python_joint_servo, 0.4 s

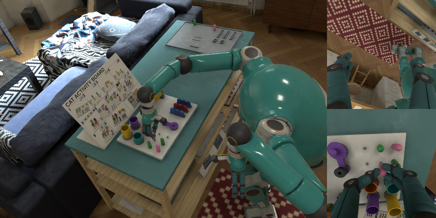R joints 124 27 -65 64 89 -97 3, 580 64 882, 3 7 -100, 47 88 7, 3, tips 0 -11 144, 12 9 146, -12 11 146. L joints 136 132 -60 135 -47 115 -46, 241 378 1007, 0 0 -100, 0 -100 0, 126, tips 0 75 145, 12 -74 147, -12 -74 147. Torso joints 327. Base. Camera 342 900 1923, 13 -68 -72, -99 -4 -14
right.servo_j([2.168, 0.466, -1.141, 1.113, 1.558, -1.692, 0.046])
right.gripper.move(0.003)
right.move_thumb(0.000, -0.011, 0.144)
right.move_index(0.012, 0.009, 0.146)
right.move_middle(-0.012, 0.011, 0.146)
left.servo_j([2.368, 2.297, -1.055, 2.361, -0.825, 1.999, -0.809])
left.gripper.move(0.126)
left.move_thumb(0.000, 0.075, 0.145)
left.move_index(0.012, -0.074, 0.147)
left.move_middle(-0.012, -0.074, 0.147)
torso.move(0.327)
base.move(0.000, 0.000, 0.000)

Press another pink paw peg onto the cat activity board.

right.servo_j([2.157, 0.471, -1.155, 1.151, 1.534, -1.683, 0.069])
right.gripper.move(0.000)
right.move_thumb(0.000, 0.008, 0.134)
right.move_index(0.012, -0.007, 0.138)
right.move_middle(-0.012, -0.007, 0.137)
